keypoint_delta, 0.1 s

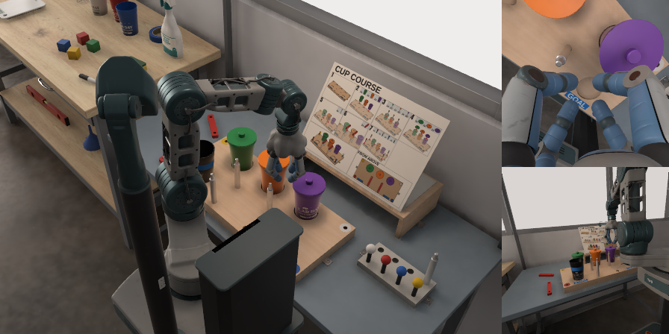R 95 1036 1101, 0 100 0, 64 0 -77, 31, tips 0 -25 157, 25 0 157, 0 25 157, -26 0 157. Base. Camera 1226, 0 68 74, 100 0 0

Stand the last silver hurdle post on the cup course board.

R548497474504499497495499501t500500500i500500500m500500500r501500500 B500500500
